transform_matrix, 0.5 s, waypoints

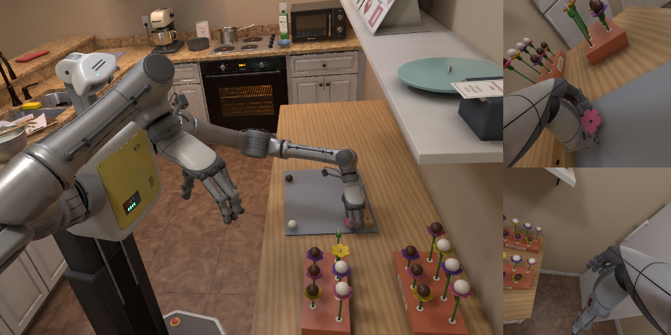R 464 -198 1348, 0 0 -100, 95 -32 0, 104, tips 9 -10 133, 25 112 135, 7 113 135, -11 113 131. L 689 405 823, 0 0 -100, -39 92 0, 46, tips 13 -19 134, 26 -81 135, 6 -80 135, -11 -44 67. Base. Camera 754 -713 1776, -31 79 -53, 95 30 -11
right matrix: 0.322 0.947 0.002 0.464 0.947 -0.322 -0.002 -0.198 -0.001 0.003 -1.000 1.348; gripper: 0.104; thumb: 0.009 -0.010 0.133; index: 0.025 0.112 0.135; middle: 0.007 0.113 0.135; ring: -0.011 0.113 0.131
left matrix: -0.920 -0.391 0.005 0.689 -0.391 0.920 0.003 0.405 -0.006 0.001 -1.000 0.823; gripper: 0.046; thumb: 0.013 -0.019 0.134; index: 0.026 -0.081 0.135; middle: 0.006 -0.080 0.135; ring: -0.011 -0.044 0.067
base: 0.000 0.000 0.000

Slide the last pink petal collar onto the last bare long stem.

right matrix: 0.322 0.947 0.002 0.465 0.947 -0.322 0.000 -0.198 0.000 0.002 -1.000 1.348
left matrix: -0.889 -0.457 0.002 0.688 -0.457 0.889 0.001 0.401 -0.002 0.000 -1.000 0.856; gripper: 0.030; thumb: 0.014 -0.025 0.133; index: 0.026 -0.078 0.135; middle: 0.006 -0.078 0.134; ring: -0.011 -0.045 0.064
